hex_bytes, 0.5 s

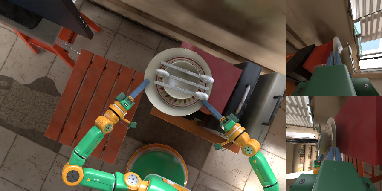R 233 1009 41, -63 32 71, 26 95 -19, 4. L 5 1009 120, 67 23 70, 33 -95 -1, 4. Camera 1879, -1 100 7, 100 1 0

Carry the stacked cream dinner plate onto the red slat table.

6547678E880B7687D3FFB8C77745E281F8977CFFFF
